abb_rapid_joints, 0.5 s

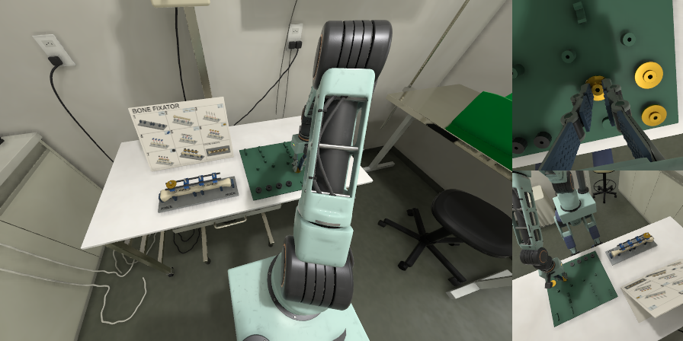R joints 23 37 -4 103 3 39 -29, 472 -220 801, 0 0 -100, -1 -100 0, 17. Torso joints 289. Base. Camera -5 115 1421, 62 -16 -76, -26 -97 0
MoveAbsJ [23.1,37.3,-4.1,103.4,3.5,39.4,-28.7], vmax, fine, tool0;
g_MoveTo 16.7;
Set_torso [288.9];
Set_base [0.0,0.0,0.0];

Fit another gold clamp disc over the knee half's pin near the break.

MoveAbsJ [14.0,30.7,-4.2,109.8,2.9,39.6,-19.6], vmax, fine, tool0;
g_MoveTo 0.3;
